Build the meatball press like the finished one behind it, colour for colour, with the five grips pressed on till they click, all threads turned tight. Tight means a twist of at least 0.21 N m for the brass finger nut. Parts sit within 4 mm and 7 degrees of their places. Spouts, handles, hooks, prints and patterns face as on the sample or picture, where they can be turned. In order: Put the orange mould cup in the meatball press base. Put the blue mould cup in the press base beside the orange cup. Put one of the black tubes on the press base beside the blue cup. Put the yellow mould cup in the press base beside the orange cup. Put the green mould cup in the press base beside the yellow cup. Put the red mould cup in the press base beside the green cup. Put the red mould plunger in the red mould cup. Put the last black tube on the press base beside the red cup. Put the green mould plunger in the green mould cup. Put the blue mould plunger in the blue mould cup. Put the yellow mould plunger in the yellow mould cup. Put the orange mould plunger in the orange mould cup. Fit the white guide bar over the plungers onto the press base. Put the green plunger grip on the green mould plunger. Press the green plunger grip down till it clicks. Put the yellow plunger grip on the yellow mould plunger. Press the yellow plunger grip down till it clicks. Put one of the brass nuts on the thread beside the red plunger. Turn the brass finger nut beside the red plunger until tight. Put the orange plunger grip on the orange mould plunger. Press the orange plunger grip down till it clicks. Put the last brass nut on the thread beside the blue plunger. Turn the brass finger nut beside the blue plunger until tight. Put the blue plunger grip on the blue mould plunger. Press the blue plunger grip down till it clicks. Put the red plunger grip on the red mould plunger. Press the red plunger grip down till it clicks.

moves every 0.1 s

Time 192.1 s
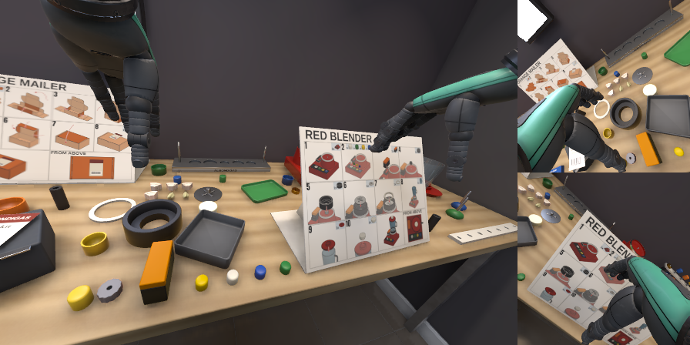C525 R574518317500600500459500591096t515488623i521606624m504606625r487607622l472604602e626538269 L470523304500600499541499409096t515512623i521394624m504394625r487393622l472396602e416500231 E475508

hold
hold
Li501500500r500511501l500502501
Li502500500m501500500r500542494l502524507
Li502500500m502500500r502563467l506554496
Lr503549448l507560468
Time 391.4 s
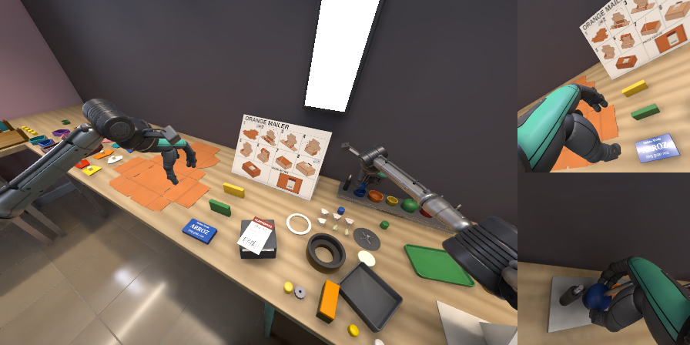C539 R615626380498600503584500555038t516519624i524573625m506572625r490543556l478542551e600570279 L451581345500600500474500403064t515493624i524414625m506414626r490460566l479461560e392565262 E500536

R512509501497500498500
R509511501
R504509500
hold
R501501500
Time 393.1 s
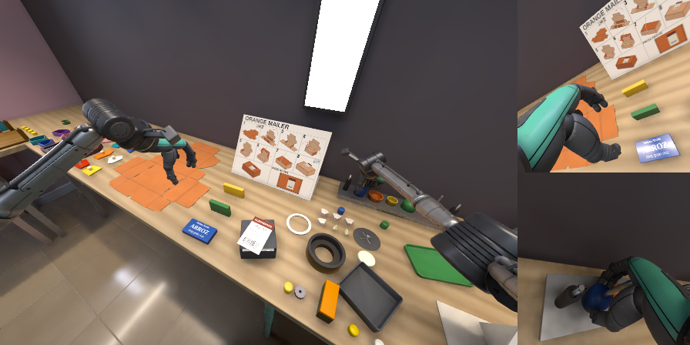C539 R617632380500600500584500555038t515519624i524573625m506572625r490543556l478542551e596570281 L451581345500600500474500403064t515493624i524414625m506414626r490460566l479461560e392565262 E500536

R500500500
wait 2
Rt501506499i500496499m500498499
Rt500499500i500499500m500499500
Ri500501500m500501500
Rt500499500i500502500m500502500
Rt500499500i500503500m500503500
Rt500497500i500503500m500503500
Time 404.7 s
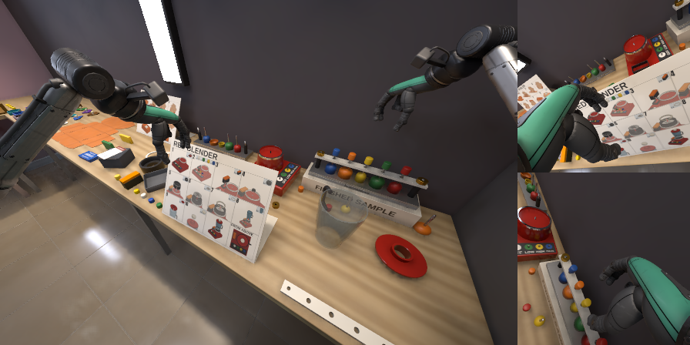C539 R603553372500600500484500599059t515510624i524584626m506584625r490541566l479539559e612548277 L451563345500600500474500403064t515493624i524414625m506414626r490460566l479461560e394560270 E500536

B497494501
hold
hold
hold
hold
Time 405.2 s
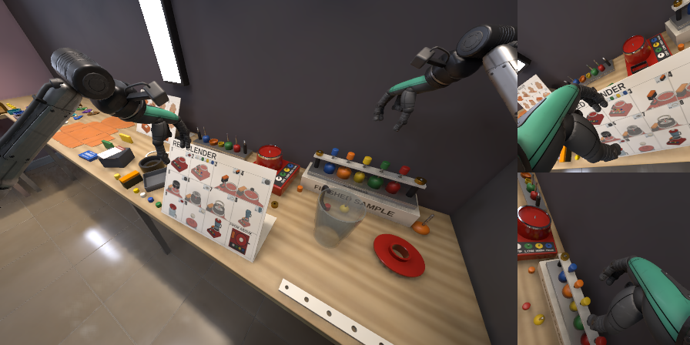C539 R604553372500600500484500599059t515510624i524584626m506584625r490541566l479539559e613548276 L451563345500600500474500403064t515493624i524414625m506414626r490460566l479461560e395560269 E500536

hold
hold
R499507498500496499500t500504500i499497500m500497500
R497515498501492498500t500505500i499495500m500495500
R495526496501487498500t500505500i500495500
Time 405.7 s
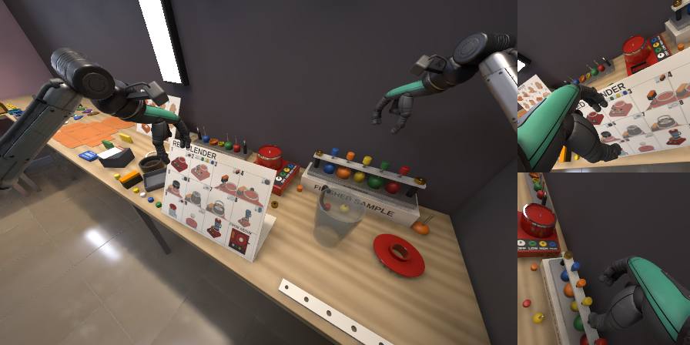C539 R603557372502600501477499597052t515513624i523580626m506580625r490541566l479539559e613549276 L451563345500600500474500403064t515493624i524414625m506414626r490460566l479461560e395560269 E500536

R494532495501484497500t500501500i500499500m500499500
R494537494502482497500t500505500i500498500m500498500r500500499
R493537494502482497500t500501500r500499500
R493537494502482497500t500502500i500498500
R493537494502482496500t500507499i500495499m500496499r500500498l500500499
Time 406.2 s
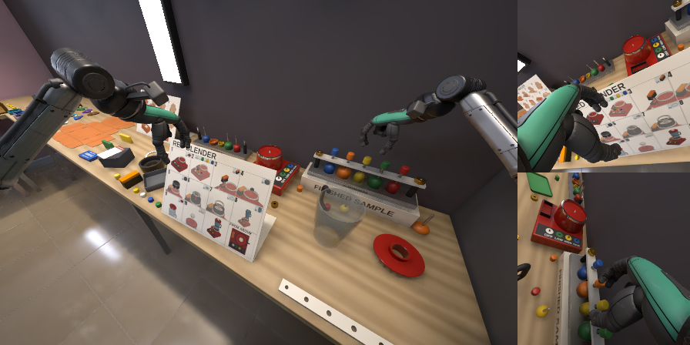C539 R600573369506600505452499587047t515516624i524578626m506578625r490540566l479539559e615557270 L451563345500600500474500403064t515493624i524414625m506414626r490460566l479461560e395560269 E500536

R493538495502481496500t499500500i500499500m500499500r500501500l500500501
R493537495502481497500t500498500i500501500r500500501
R493537494502481498500r500500501
R494537494503481498500
R494537494503481498500
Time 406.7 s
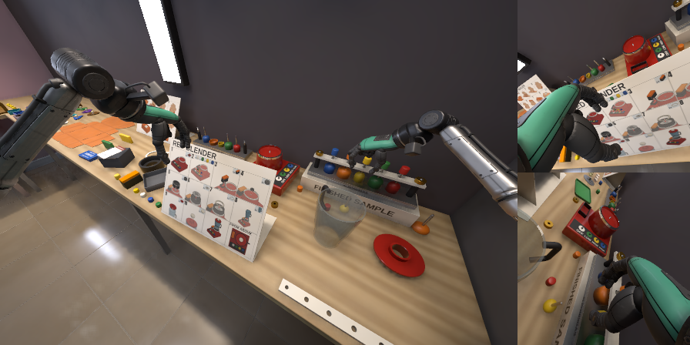C539 R596594367509599512424499564046t515516624i524577625m506577625r490540566l479539560e615564267 L451563345500600500474500403064t515493624i524414625m506414626r490460566l479461560e395560269 E500536

R494537494504482498500
R493537494504482498500
R494537494503482498500
R494536495503482498500
R495533495503483498500
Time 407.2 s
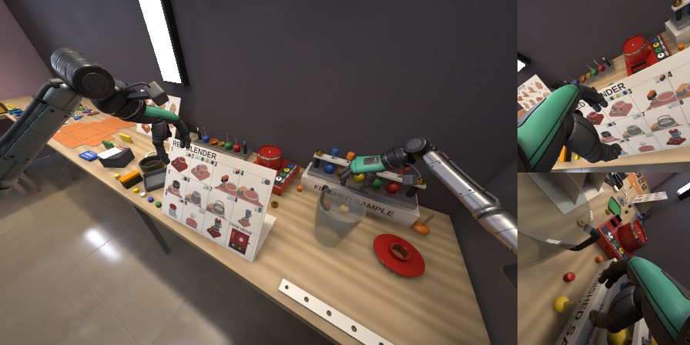C539 R594611365508598520409499541046t515516624i524577625m506577625r490540566l479539560e613571266 L451563345500600500474500403064t515493624i524414625m506414626r490460566l479461560e395560269 E500536

R495527496503486498500
R497518497502491498500
R498509498501495499500
hold
hold
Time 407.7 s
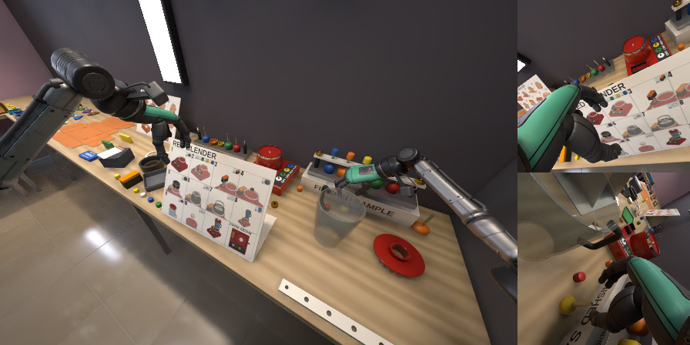C539 R592619363507597523404500526046t515516624i524577625m506577625r490540566l479539560e611573266 L451563345500600500474500403064t515493624i524414625m506414626r490460566l479461560e395560269 E500536

hold
hold
R503509499e501499499
R505518498
R507526497
R506528497
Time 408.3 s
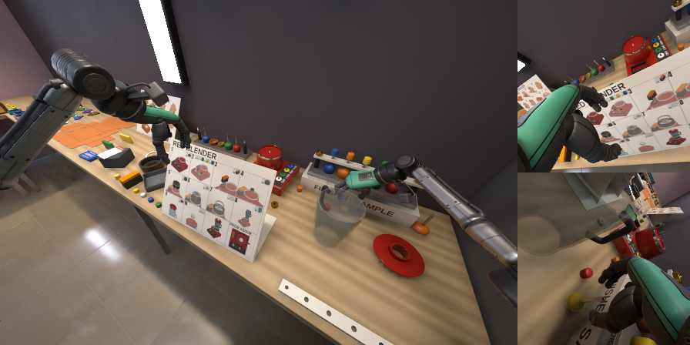C539 R594627363507597523404500526046t515516624i524577625m506577625r490540566l479539560e610574266 L451563345500600500474500403064t515493624i524414625m506414626r490460566l479461560e395560269 E500536

R505527498
R503525499
R501523500
R500522500
R500520500
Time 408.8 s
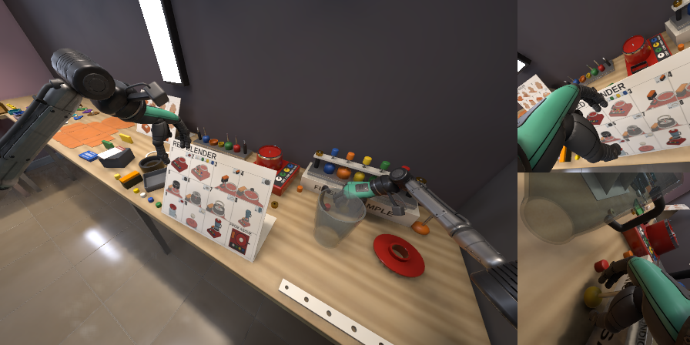C539 R595639362506597523404500526046t515516624i524577625m506577625r490540566l479539560e607577267 L451563345500600500474500403064t515493624i524414625m506414626r490460566l479461560e395560269 E500536

R500517500
R500510500
hold
hold
Rt500503500i500498500m500498500
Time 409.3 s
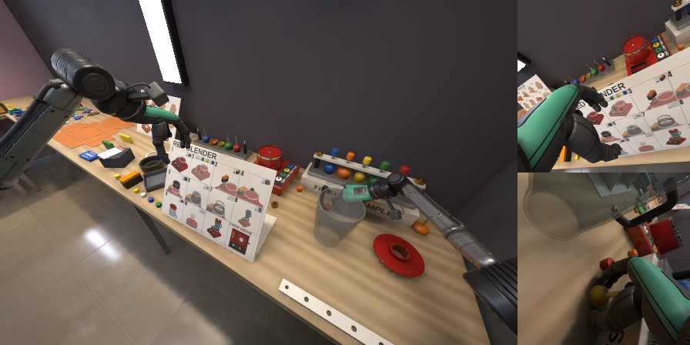C539 R595642362506597524403500526045t515516624i523577625m506577625r490540566l479539560e605579268 L451563345500600500474500403064t515493624i524414625m506414626r490460566l479461560e395560270 E500536

R501502500t500509500i500492500m500492500
Rt500502500i500498500m500498500
Rt500505500i500497500m500499500r500500499l500500499
Rt500509498i500494499m500497499r500500497l500500497
Rt501511498i500493499m500495499l501500497
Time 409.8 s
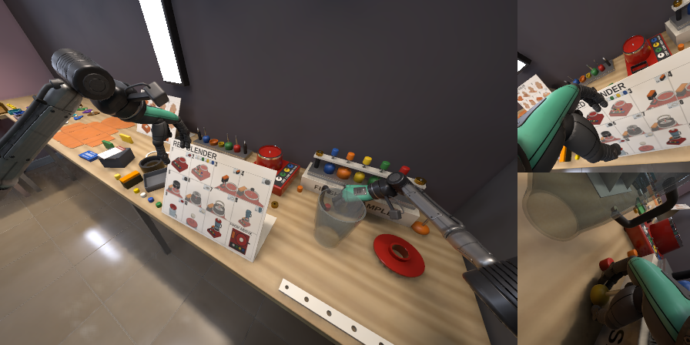C539 R595642363506597524403499526032t515525624i523573625m506572625r490540564l479540558e605579268 L451563345500600500474500403064t515493624i524414625m506414626r490460566l479461560e395560270 E500536

Rt500509498m500495499r500500497
Ri500493500m500495499r500500497l501501498
R501501499r500500497l500500498
R501496499i499493499m500494499r500500497l500500498
R502489499t501509499r500500497l500500498
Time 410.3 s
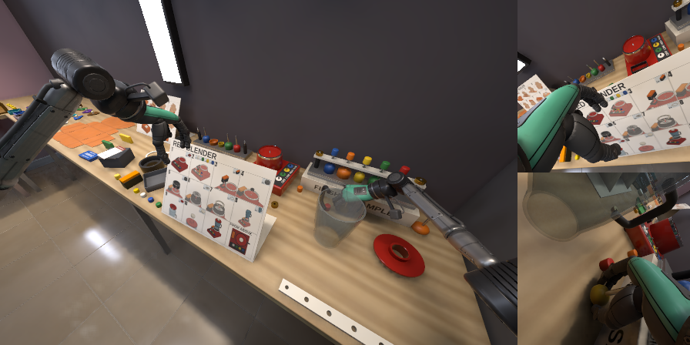C539 R595641362506597523404500526031t515525624i524571625m507571625r490540560l479540555e605579267 L451563345500600500474500403064t515493624i524414625m506414626r490460566l479461560e395560269 E500536

R501478500t501508499i500495499l500501498
R500472500t501507499i500497499m500497499r500501498l500501498
R499472499l500501498
R500477499r499501499
R500486500r499501499
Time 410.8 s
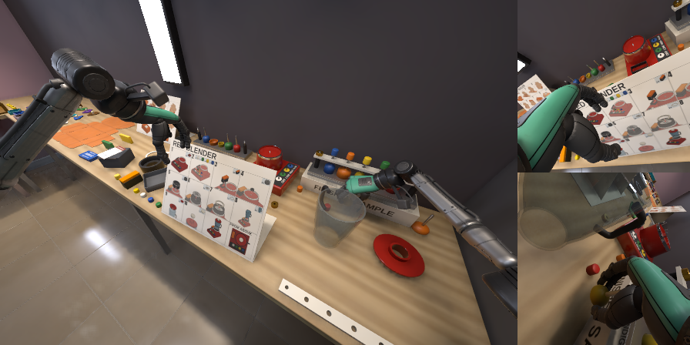C539 R595630362507597523404500526031t515524624i524571625m507570625r490541557l478541552e609576266 L451563345500600500474500403064t515493624i524414625m506414626r490460566l479461560e395560269 E500536

hold
hold
hold
hold
R500488500e505502500 Le501504503
R501476501499500501500
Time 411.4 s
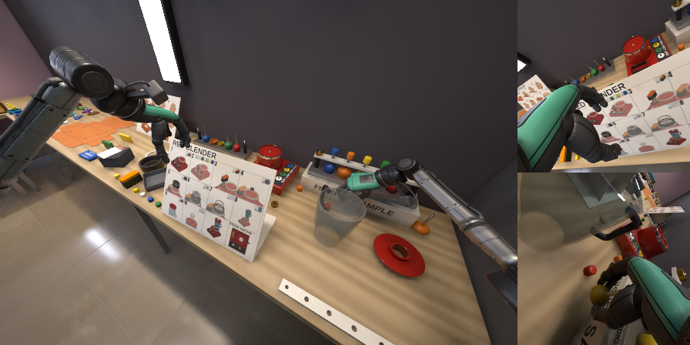C539 R595625362507597523404500526031t515524624i524571625m507570625r490542557l478541552e610574265 L451562344500600500474500403064t515493624i524414625m506414626r490460566l479461560e395559269 E500536

R502461502498500501500
R502450503498500501500
R501446502498500500500
R501445501497500500500
R502445502
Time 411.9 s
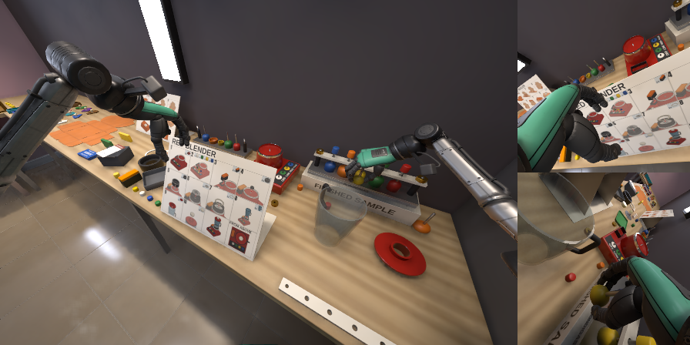C539 R596600363506598519404500527031t515524624i524571625m507570625r490542557l478541552e612567268 L451561344500600500474500403064t515493624i524414625m506414626r490460566l479461560e395559270 E500536

R502445503497500501500
R502448504497500501500
R503453505495500501500
R506470510491500502500
R507487515488500504500
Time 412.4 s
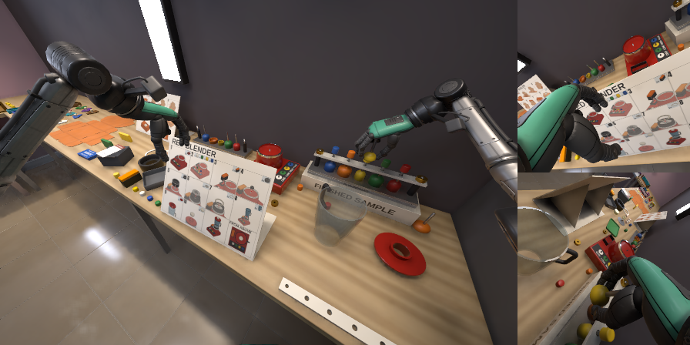C539 R598579366503599510404500527031t515524624i524571625m507570625r490542557l478541552e609555278 L451561344500600500474500403064t515493624i524414625m506414626r490460566l479461560e395559270 E500536

R507498515489500503500
R504500510492500502500t502509498i499496500m500496499r500501499
Rt502510498i499495500m500495499
Rt501509498m500496499r500501499l500501499
Rt500507499i499496499
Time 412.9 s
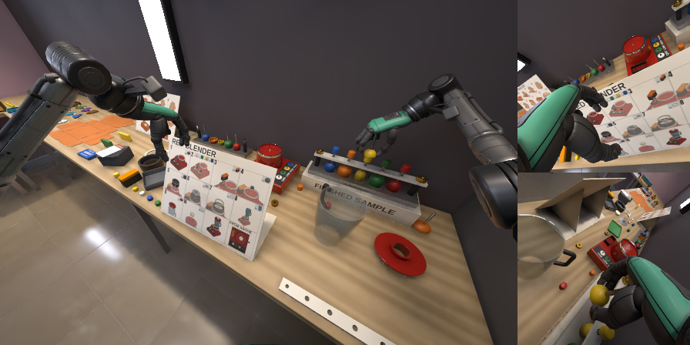C539 R599579368500600500404500526031t516525624i524571626m507570625r490543556l478542551e598543288 L451562344500600500474500403064t515493624i524414625m506414626r490460566l479461560e396559270 E500536

Rm500497499
hold
B502503502
B508510507
B516522515
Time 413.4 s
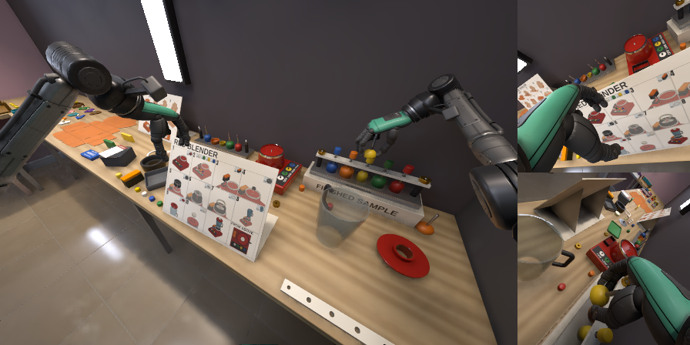C539 R599579369499600501404499527031t516524624i523571625m507570625r490543556l478542551e598544288 L450561344499600500474500403064t515493624i524414625m506414626r490460566l479461560e395560271 E500536

B524533523
R494500504499500499500 B530543529
B534548533
B535551535
B534549534
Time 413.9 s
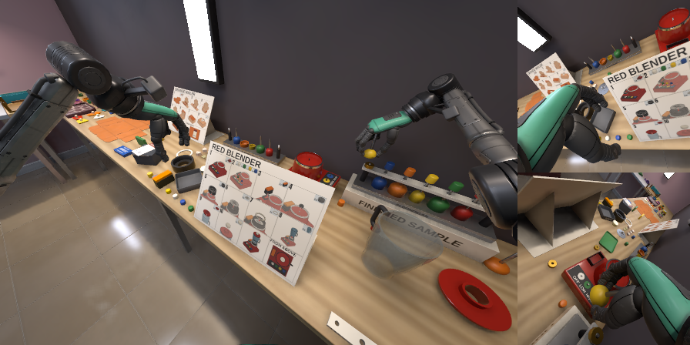C539 R599579368500600500404500527031t516524624i523571625m507570625r490543556l478542551e599543287 L451562344500600500474500403064t515493624i524414625m506414626r490460566l479461560e396559269 E500536

B531544530
B526536525
B519526518
B510514510
B505507505
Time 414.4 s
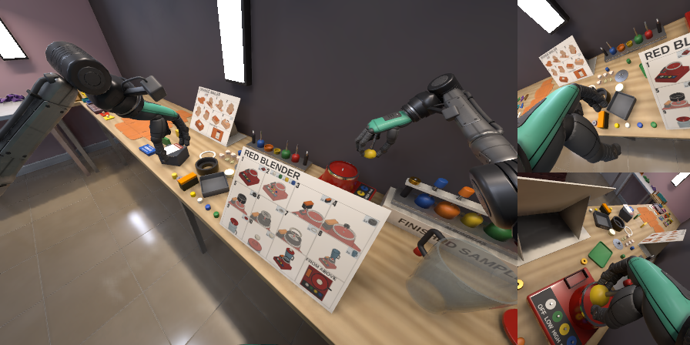C539 R599579368501600499404501527031t516524624i523571625m507570625r490543556l478542551e600543287 L451562344501600499474499403064t515493624i524414625m506414626r490460566l479461560e397559268 E500536

B508508507
B516516513
B525524519
B531532524
B536537528
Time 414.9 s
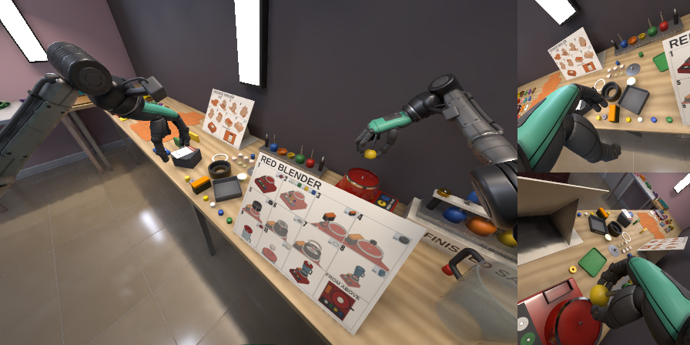C539 R599579368500600500404500527031t516524624i523571625m507570625r490543556l478542551e601544285 L451562344500600500474500403064t515493624i524414625m506414626r490460566l479461560e398559269 E500536

B537538529
B535536528
B531533526
B527528522
B521520516
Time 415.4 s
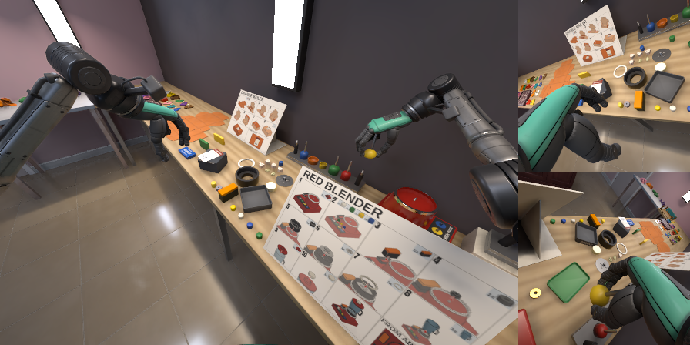C539 R599579368500600500404500527031t516524624i523571625m507570625r490543556l478542551e600543286 L451562344500600500474500403064t515493624i524414625m506414626r490460566l479461560e397559269 E500536

Rt499507498i500496499l501499501 B512512510
B505505505
B506504504
B512508507
B520515513
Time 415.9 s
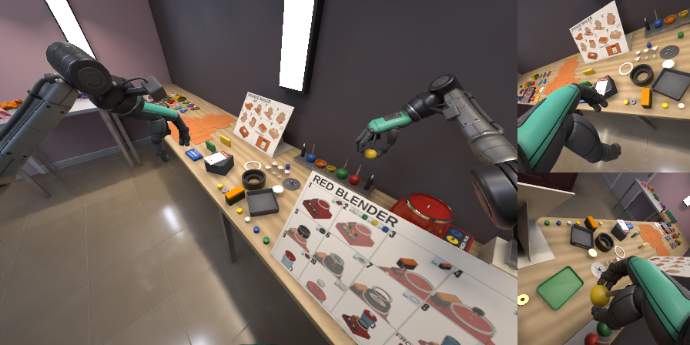C538 R599579369499600501404499527031t515524624i524571625m507570625r490543556l479541551e597544289 L450561345499600500474500403064t515493624i524414625m506414626r490460566l479461560e394560271 E500536

B527520518
B533524522
B537527524
B539528526
Rt502507499i500497500 B539528526
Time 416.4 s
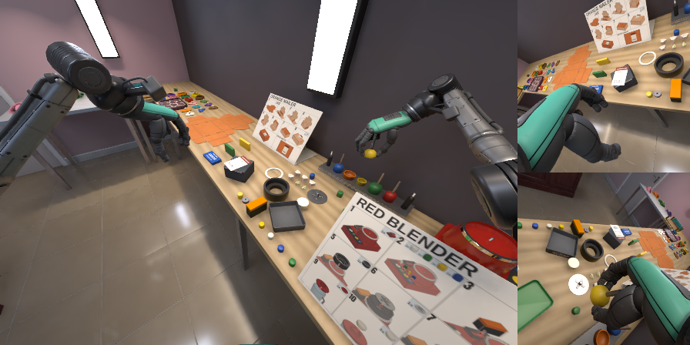C539 R599579368500600500404500527031t515524624i524571625m507571625r490543556l478541551e600544285 L451562344500600500474500403064t515493624i524414625m506414626r490460566l479461560e397559269 E500536

B537527526
B535526524
B532523521
B527520518
B521515514
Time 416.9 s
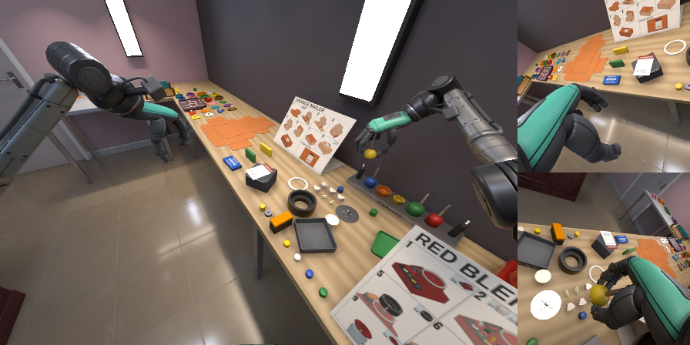C539 R599579368500600500404500527031t516525624i524571626m507571625r490543556l478541551e600543286 L451562344500600499474500403064t515493624i524414625m506414626r490460566l479461560e397559268 E500536

B513509509
B506504504
hold
hold
hold
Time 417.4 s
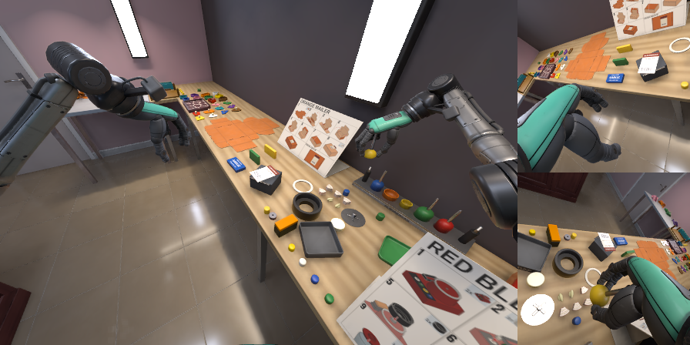C539 R599579368500600500404500527031t516525624i524571626m507571625r490543556l478541551e598544289 L451561344500600500474500403064t515493624i524414625m506414626r490460566l479461560e395559270 E500536

hold
hold
hold
Re503497499
hold
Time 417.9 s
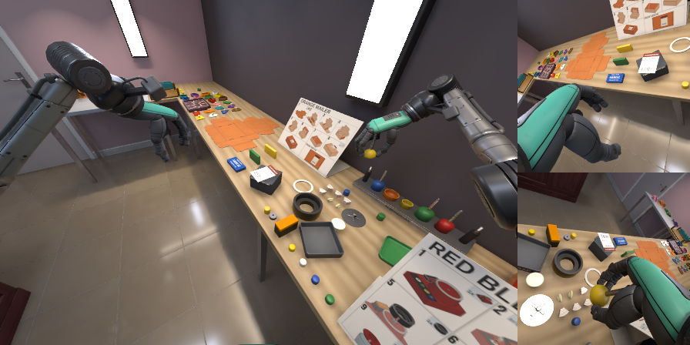C539 R599579368500600500404500527031t516525624i524571626m507571625r490543556l478541551e599543288 L451561344500600500474500403064t515493624i524414625m506414626r490460566l479461560e395559270 E500536

Re505494497
R499500500
Re505493498
hold
hold
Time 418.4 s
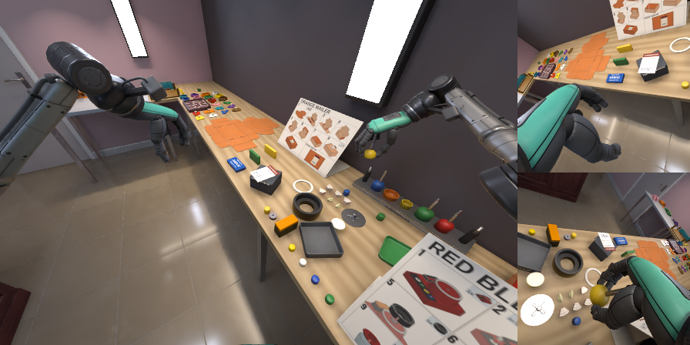C539 R599579368500600500404500527031t516525624i524571626m507571625r490543556l478541551e601541287 L451562344500600500474500403064t515493624i524414625m506414626r490460566l479461560e395559270 E500536

hold
R500488499
R500475499
R503460500
R505455499
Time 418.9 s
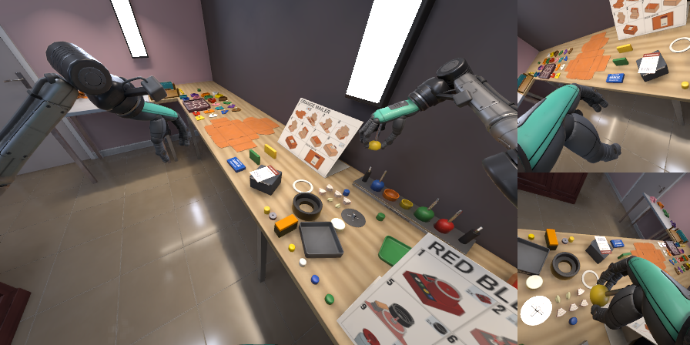C539 R600569368500600500404500527031t516525624i524571626m507571625r490543556l478541551e599536288 L451562344500600500474500403064t515493624i524414625m506414626r490460566l479461560e395559270 E500536

R508462498500505500500t500507499i499495499m500496499
R510478497500510499500t500509499
R514490496501515498500t500510498m500495498e539515477
R516494496502517498500t500507498i499496499m500497499
R517497495502518499500t501507498
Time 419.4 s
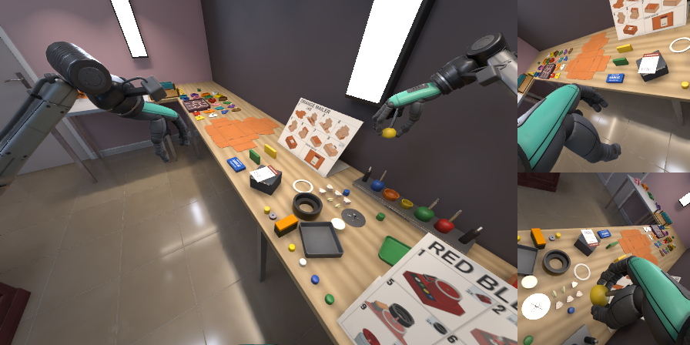C539 R606560367503600502411502546031t515524624i524571625m507570625r490543556l478541551e606534282 L451562344500600500474500403064t515493624i524414625m506414626r490460566l479461560e395559270 E500536

R517498495502519499500
R518498496502519499500
R519499496502519499500
R520500496502519499500
R520500495502519498500
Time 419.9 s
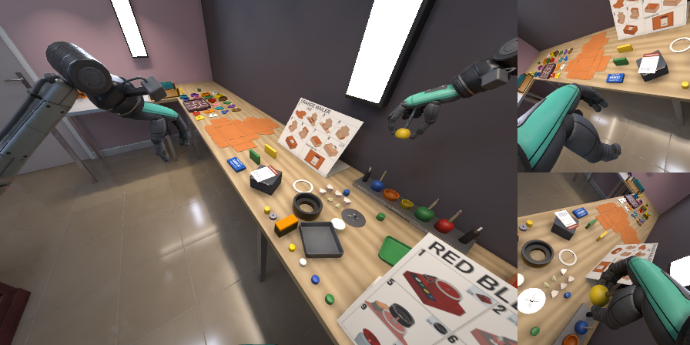C539 R616559365506600504431501573031t516524624i523571625m507570625r490543556l478541551e618538272 L451562344500600500474500403064t515493624i524414625m506414626r490460566l479461560e395559270 E500536

R520500496502519498500
R519499496502519498500
R519499496502519499500
R520500496502519498500
R520500496502519498500
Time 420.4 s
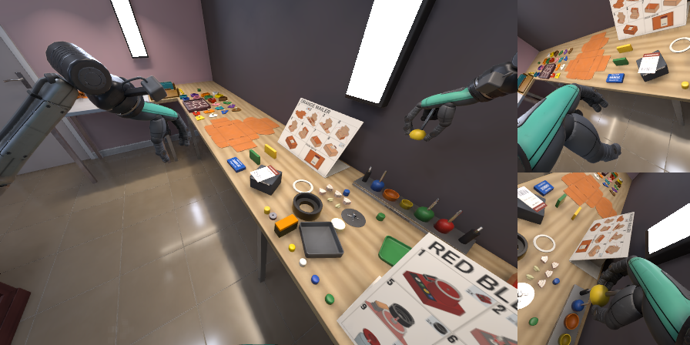C539 R626559363510599505459500591031t516524624i523571625m507570625r490543556l478541551e624539263 L451562344500600500474500403064t515493624i524414625m506414626r490460566l479461560e395559270 E500536

R520500496501519498500
R519500496501519498500
R519501497500519497500
R519506497500518497500
R518514497500518497500
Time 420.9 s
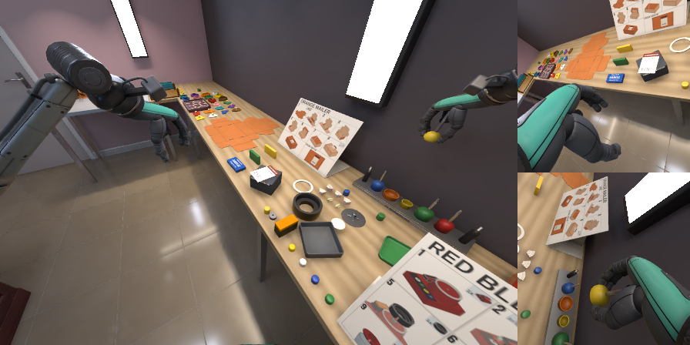C539 R636561361515599501490500600031t516524624i523571625m507570625r490543556l478541551e626539258 L451562344500600500474500403064t515493624i524414625m506414626r490460566l479461560e395559270 E500536

R518528497500517498500
R516542497500515498500
R515552497500514498500
R514555497500513498500e503509493
R514555498500513498500e501508496
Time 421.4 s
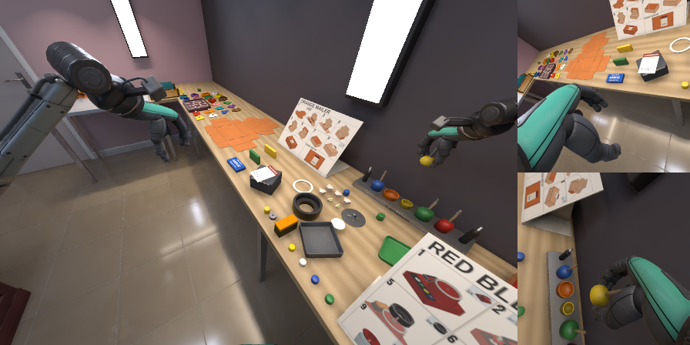C539 R644583360518598497516500599031t516524624i523571625m507570625r490543556l478541551e628543253 L451562344500600500474500403064t515493624i524414625m506414626r490460566l479461560e395559270 E500536

R514555498500513498500e499510500
R514556497500514498500t500509498i499495499m500496499e498511503
R514556497499514499500t500510498
R513554498500513499500m500495499l500500499
R513552498500513498500t501510498
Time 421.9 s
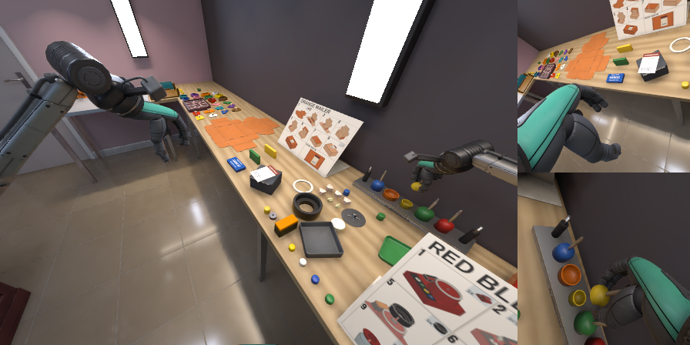C539 R651611359519598492538500592031t515525624i523571625m507570625r490543556l478541551e627549255 L451561344500600500474500403064t515493624i524414625m506414626r490460566l479461560e395559270 E500536

R512545498500511498500
R509534498500508498500
R506521499500505499500
Rt501508498m500496498
Rt500507499i500496499m500497499
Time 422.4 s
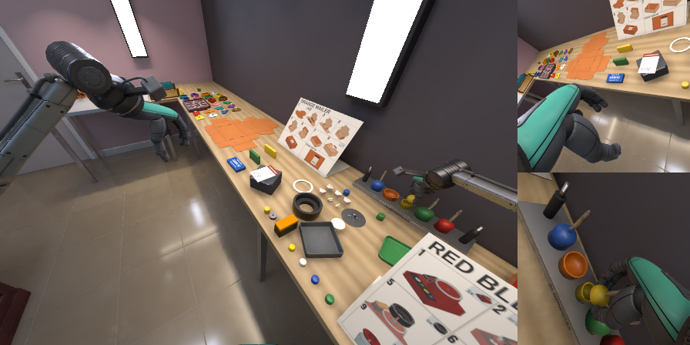C539 R654624358520597490548500588031t516525624i523571625m507570625r490543556l478541551e623555259 L451561344500600500474500403064t515493624i524414625m506414626r490460566l479461560e395559270 E500536

hold
Rl500500501
hold
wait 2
R500499499
hold
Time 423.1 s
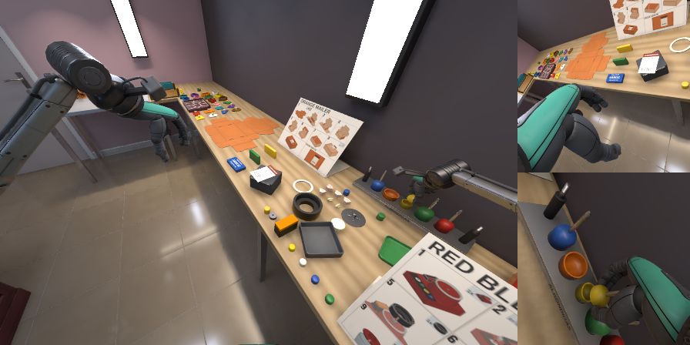C539 R654623358520597490548499588031t515524624i524571625m507570625r490543556l478541551e624555259 L451561344500600500474500403064t515493624i524414625m506414626r490460566l479461560e395559270 E500536

hold
hold
R501504505499500500500
R502509510499500499500
R501512509
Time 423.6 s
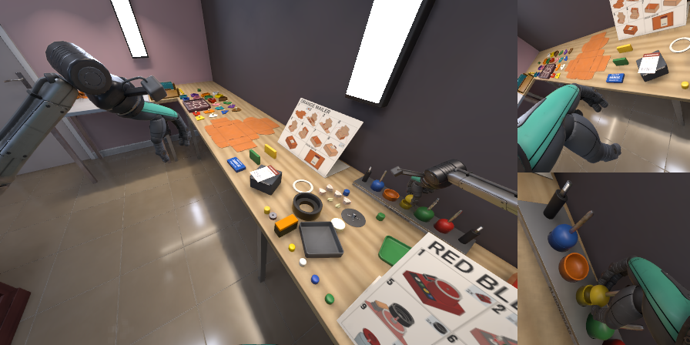C539 R654625360520597489548500588031t515524624i524571625m507570625r490543556l478541551e622556262 L451561344500600500474500403064t515493624i524414625m506414626r490460566l479461560e395559270 E500536

R501511505
hold
R500502500
Rt502507499
hold
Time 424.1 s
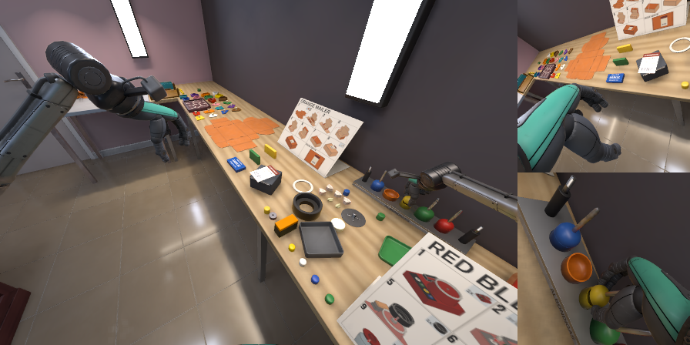C539 R655628361521597489548500588031t516524624i524571625m507570625r490543556l478541551e620557264 L451561344500600500474500403064t515493624i524414625m506414626r490460566l479461560e395559270 E500536

hold
R500500499
R501501499
R501503499
R500504500
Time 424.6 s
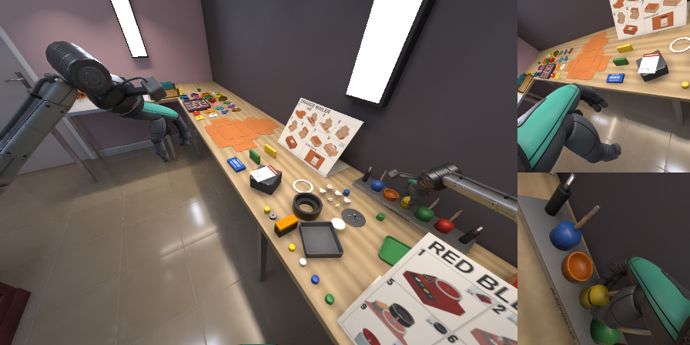C539 R655629361521597489548500588031t516524624i524571625m507570625r490543556l478541551e620558264 L451561344500600500474500403064t515493624i524414625m506414626r490460566l479461560e395559270 E500536

R499504500
R500503500500501500500
R500502500
Rt499507499
hold
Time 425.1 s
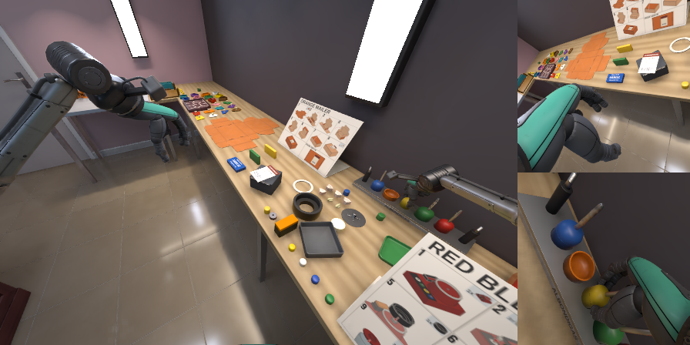C539 R655630361521597489548500587031t516524625i524571625m507570625r490543556l478541551e620558264 L451561344500600500474500403064t515493624i524414625m506414626r490460566l479461560e395559270 E500536

hold
Rt500504499i500498500m500499499
Rt501500500i500501500m500499500
Rt501499500m500501500
Rt501498500i500502500m500502500
